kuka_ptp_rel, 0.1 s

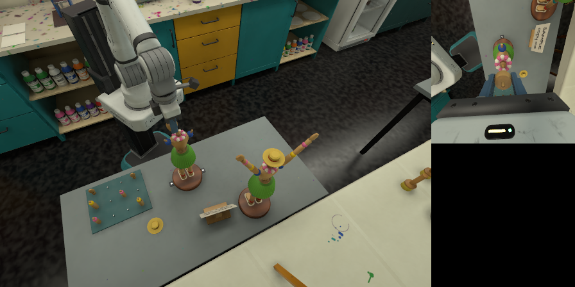R joints 19 4 110 0 66 96, 455 -137 1115, 0 0 -100, 90 -43 0, 35. Torso joints 487. Base. Camera 843 -414 1662, -35 46 -82, 79 61 1

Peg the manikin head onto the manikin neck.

PTP_REL {A1 -0.86, A2 0.42, A3 -0.11, A4 0.00, A5 -0.29, A6 0.87}
GRIP(0.0)
